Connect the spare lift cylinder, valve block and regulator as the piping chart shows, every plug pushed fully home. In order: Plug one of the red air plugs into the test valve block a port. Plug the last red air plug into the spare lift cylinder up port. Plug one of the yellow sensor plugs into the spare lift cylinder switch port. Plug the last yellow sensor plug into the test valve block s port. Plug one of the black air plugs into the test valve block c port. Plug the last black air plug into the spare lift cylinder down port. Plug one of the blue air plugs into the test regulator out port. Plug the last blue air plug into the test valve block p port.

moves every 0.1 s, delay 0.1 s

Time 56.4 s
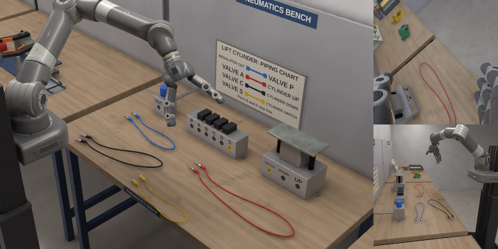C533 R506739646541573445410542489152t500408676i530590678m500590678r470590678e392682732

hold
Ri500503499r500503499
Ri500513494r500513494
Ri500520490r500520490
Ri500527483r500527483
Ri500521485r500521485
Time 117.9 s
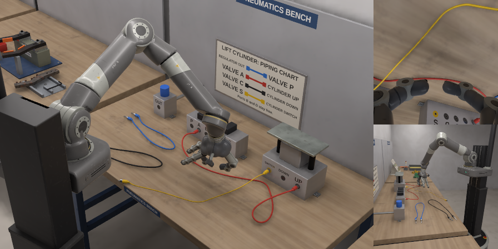C533 R525823678503597526404495529022t500476658i530625657m500522660r470624657e455690689

R468501501500482501500
R469501501500482501500e488496506
R469500502501481500500e487497506
R469500502501481500500
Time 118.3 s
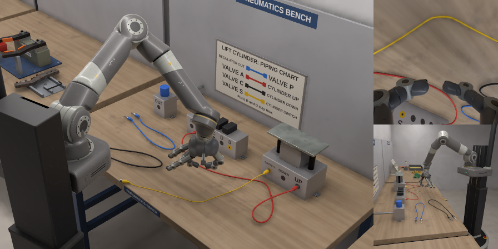C533 R513823678496597526400495504022t500476658i530625657m500522660r470624657e451688691

R468500501500482501500
R468500500500482501500
R469501501500482501500
R469500502500482501500
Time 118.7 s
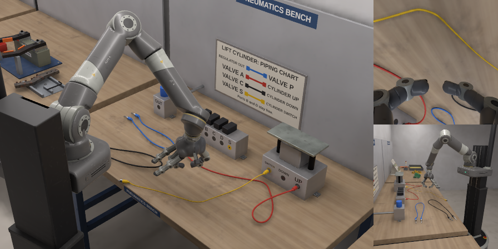C533 R498823679489596525403495476022t500476658i530625657m500522660r470624657e445686693

R468500502500481501500
R468500501500481501500
R469501501500482501500e480499508
R469501501500482501500e479500508
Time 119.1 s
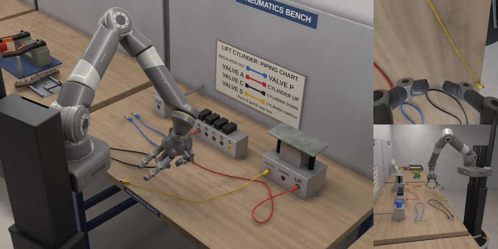C533 R484823680482596520414495449022t500476658i530625657m500522660r470624657e438684695

R468500502500482501500e479498506
R468500502500481500500e478497505
R468501501500481500500e476497505
R468500502500482501500e477498504
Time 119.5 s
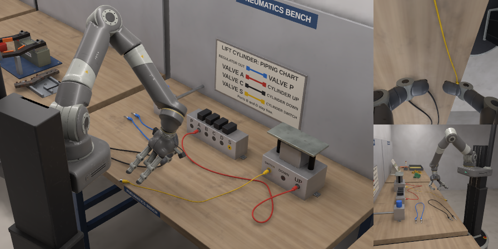C533 R470824680477596514432495426022t500476658i530625657m500522660r470624657e428683698

R469500502500482501500e476498503
R469500501500482501500e475497502
R468500502500481501500e473498502
R468500502500482501500e472497501
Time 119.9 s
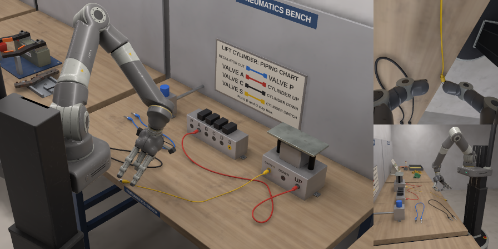C533 R456824681473596508456494411022t500476658i530625657m500522660r470624657e417682700

R471501501500483500500e473497500
R474501501500485500500e476498499
R481500501500489501500e482498499
R488500501500493501500
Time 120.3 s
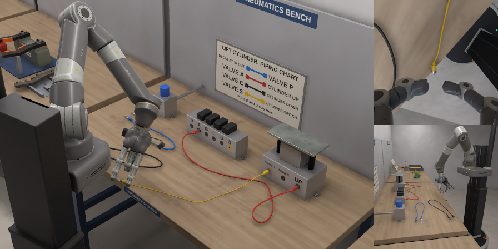C533 R443824682472596500481495402022t500476658i530625657m500522660r470624657e403681700

R495500500
hold
hold
hold
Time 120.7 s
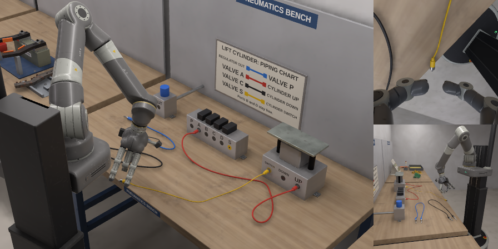C533 R441824682471596500483495402022t500476658i530625657m500522660r470624657e402681699

R499506501
R499514501
R499524501500501500500
R499531500
R499531500501501500500
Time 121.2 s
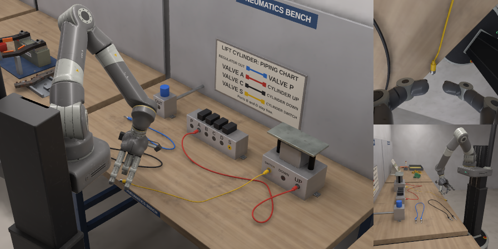C533 R441830682471596500483494402022t500476658i530625657m500522660r470624657e404686702

R499527500e508525511
R500522500
R500517500
R500511500
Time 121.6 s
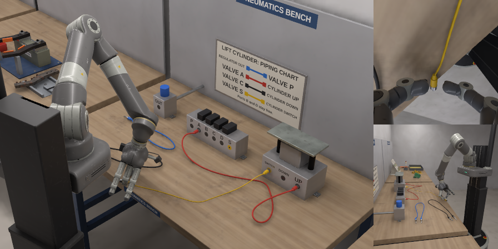C533 R440843682471596500482495402022t500476658i530625657m500522660r470624657e408697707

R501506500
hold
hold
hold
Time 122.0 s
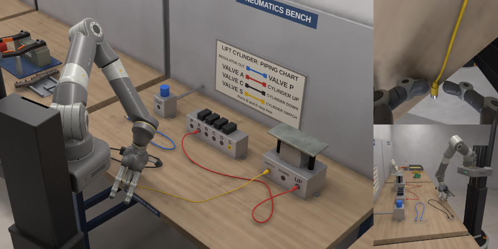C533 R441846682471596501482495402022t500476658i530625657m500522660r470624657e409700709

R501500500t500505500m500495500
hold
R501500499m500495500
Rt500503500m500495500
R500501500t500503500m500495500
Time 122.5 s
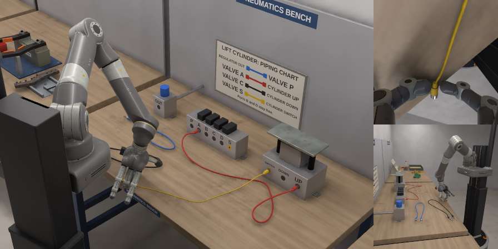C533 R441846682471596501482495402012t500481658i530625657m500517660r470624657e410700709

Rt500503500m500495500
Rt500504500m500495500
Rt500504500m500495500
Rt500501499m500497498r500500501
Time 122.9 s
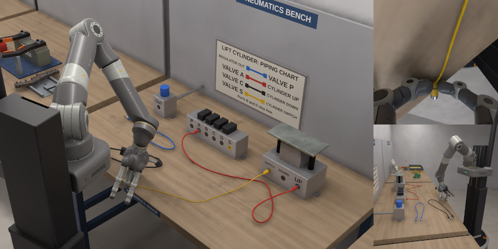C533 R441846682471596501482495402005t500484658i530625657m500512661r470624657e410700709

Rt500504497i500496503m500491494r500496504
Rt500507495i500492507m500486491r500493506
Rt500508495i500493506m500486491r500493506
Rt500510495i500492506m500484491r500492506
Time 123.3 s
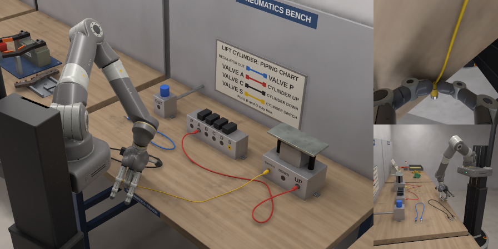C533 R441846682471596501482495402005t500483658i530619662m500512661r470619662e410700709

Ri500492506r500492506
Ri500492506r500492506
Ri500492505r500492505
Rt500511493i500495503m500482488r500492505
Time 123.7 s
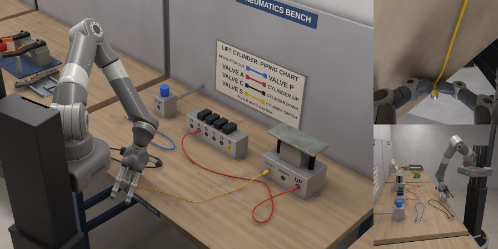C533 R441846682471596501482495402005t500484658i530611668m500512661r470611668e410700709

R500497500t500514492m500478485r500493504
R501492500500501500500t500514491i500495503m500477484r500493504
R506484501500503500500t500515491m500476484
R512476503500505500500t500514492i500495503m500478486r500495502
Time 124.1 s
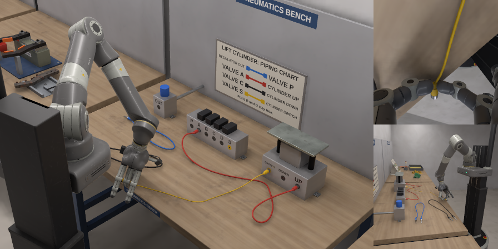C533 R441844682471596501481495402004t500484659i530604672m500512661r470601673e409698708

R519469506500509499500t500510494i500496502m500483490r500496502
R527466509499513499500t500508495m500486492r500496502e506473487
R531470509499516500500t500510494m500484490r500496502e510480489
R532478510499518500500t500511493i500498500m500482489r500498501
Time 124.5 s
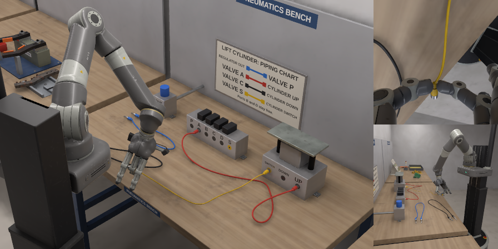C533 R451830685473596505465495406004t500483659i530599675m500511661r470596676e411687703

R531487510500519499500t500513492m500480487r500499500
R529494509500518499500t500514491i500498501m500478485
R528498509499518499500t500515490i500497501m500476483
R528499509499519499500m500476484
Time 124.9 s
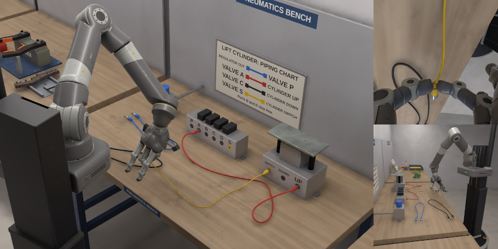C533 R466825690476596512437494422004t500484659i530597676m500511661r470595676e420683700

R528499509500519499500
R527500508500519499500
R527500508499518499500
R527500509499518499500e510506501
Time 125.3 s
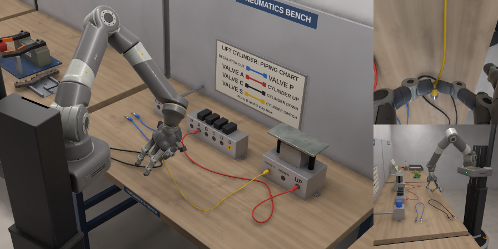C533 R478825694481597517418494444004t500484659i530594676m500511661r470595676e427684699

R528501509500519499500
R528502509499519499500
R528502509499519499500
R527501509499518499500
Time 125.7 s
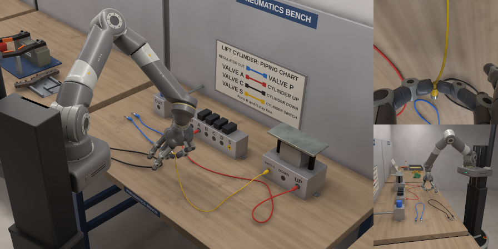C533 R491826698488597520405494470004t500484659i530594676m500511661r470595676e432687699

R527501509499518499500
R527502509500519499500
R527502509500519499500t500513493
R527502509499519499500
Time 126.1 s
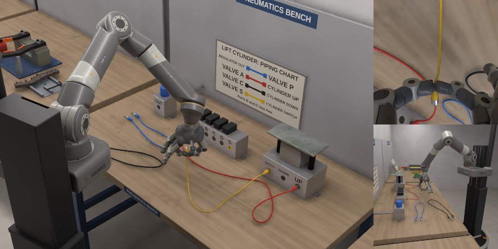C533 R503826702494597522400494499000t500486657i530594676m500508660r470595676e437690699

R527503509499519499500
R527503509499518500500t500514492m500478485
R528503509499518500500
R528503509499519500500
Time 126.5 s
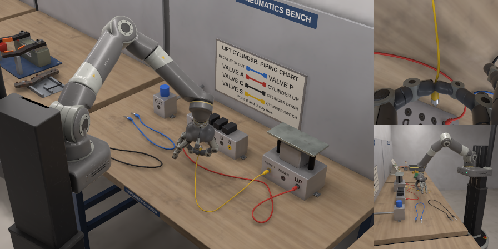C533 R516828706500598520404494527000t500487657i530594676m500509660r470595676e441695699

R527504510499518500500e507515504
R526505510499518499500
R525508512500517499500
R523511513500515499500
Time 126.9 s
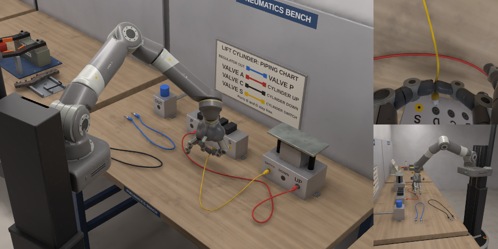C533 R527830711505598518415495553000t500487657i530594676m500509660r470595676e445702700

R520513514500512500500
R516514515500510500500
R511511511500507500500
R507507507500504499500
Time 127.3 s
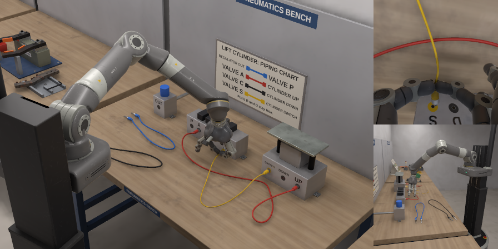C533 R535836716507598517425494565000t500487657i530594676m500509660r470595676e449710701

R504503503500502499500t500512493m500479487r500499500
Rt500509495i500498501m500484491r500498501
Rt500507497m500489494r500498501
Ri500499501r500499500
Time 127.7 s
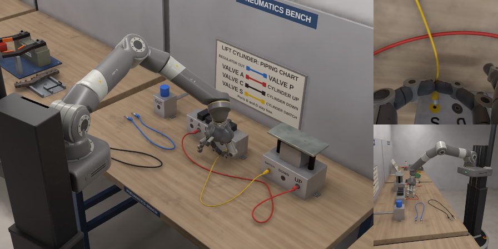C533 R536837717508598516426495567000t500486658i530593677m500508661r470593677e450712701

Rm500488493
Ri500501500r500501499
R501500501500501500500
R502501503
R503501503500502500500
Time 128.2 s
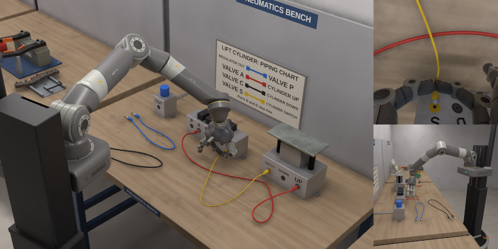C533 R536837717508598516426495567000t500486658i530594677m500509661r470593676e450712701

R503501503501502500500
R503501503
R504500504
R502499504500499500500
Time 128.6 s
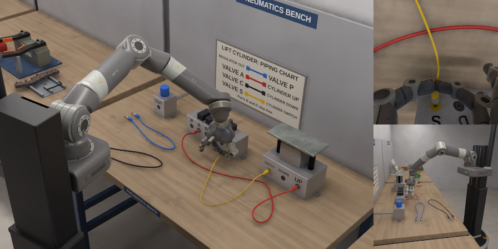C533 R537838719508598517428494569000t500486658i530594677m500509661r470593676e451713701

R500497503500497500500t500505497i500503498m500491495r500503499
R499495504500495500500t500506497i500506497r500507497
R499495504500495500500i500508496m500490494r500509496
R499495504501495499500t500507496i500508496m500489493r500508496
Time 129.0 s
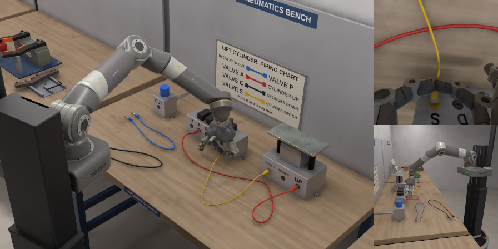C533 R537837719507598517424494565000t500486659i530598675m500508661r470598674e451712701

R499494505501495499500t500508495i500506496m500488493r500506497
R500494506i500505497m500488492r500505498
R502496508500498500500t500509494m500487492r500503498
R504497509t500510494m500486491
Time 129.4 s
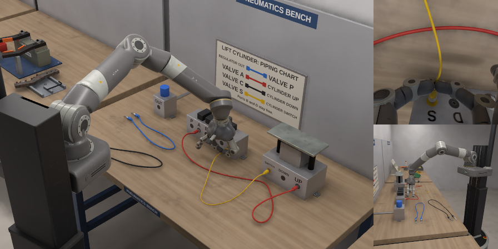C533 R537835719507598517422495562000t500485659i530606670m500508661r470607670e451712701

R505497510501499499500
R505496511t500511493i500499501m500485490r500500501
R506496513
R506496513t500512493i500498501m500484490r500497501
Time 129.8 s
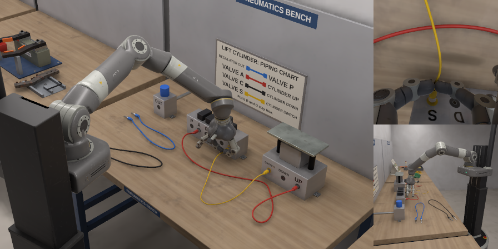C533 R538836720506598517421495562000t500485659i530607670m500508661r470607670e451713700

R500501501500500500500i500497501m500483489r500499500
Rt500513492i500497501m500482488r500499500
R500501501i500498501m500481488r500498501
Ri500498501m500481487r500496502
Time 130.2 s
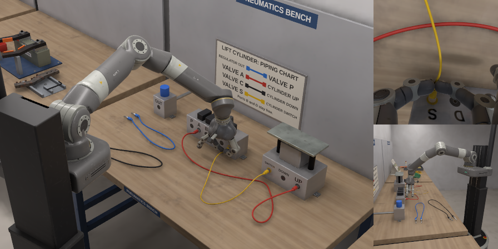C533 R538836721506598516422495562000t500486659i530603672m500508661r470605671e452713701

hold
Rt500514491i500497502m500479486r500496502
hold
R499499501t500515490i500496502m500478485r500497502
R498499500
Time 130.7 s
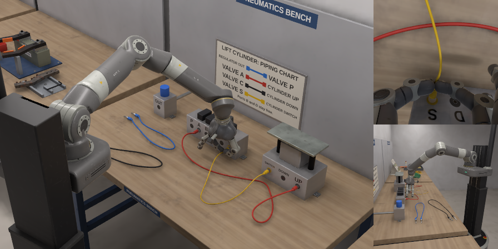C533 R538836721506598516422495562000t500486659i530600674m500508661r470600674e452713701

Rt500516490i500497502m500477484r500497502
hold
Ri500497501r500497501
hold
R498500499m500477483
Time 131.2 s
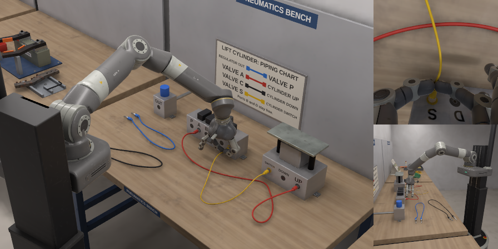C533 R538836721506598517422495562000t500486659i530594676m500508661r470595676e451713701

Rt500514491i500504498m500481486r500503498
R499500500t500504496i500516492m500494493r500515492
Rt500494498i500521488m500509498r500523486
Rt500491499i500521487m500514499r500518489
Rt500490500i500515488m500515501r500514490
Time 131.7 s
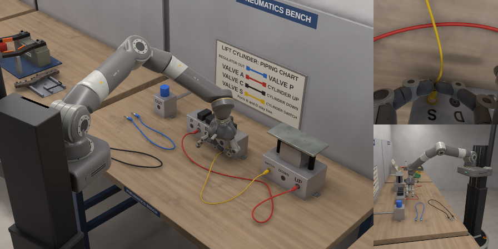C533 R538836721506598517422494562009t500482658i530615665m500515659r470615664e451713701

Ri500510492m500508501r500510492
Rt500497500m500502500
hold
Rm500499500r500501499
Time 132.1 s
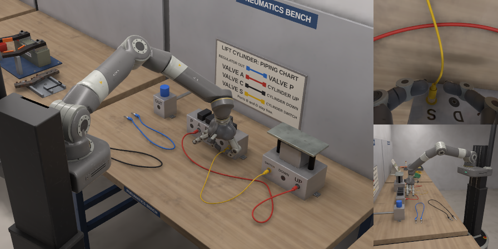C533 R538836721506598517421495562023t500475658i530625656m500522660r470624657e451713701

Rt500501500
R500499499
R499495498
R497489496500499500500
R492481492500498500500
R485476489500495500500
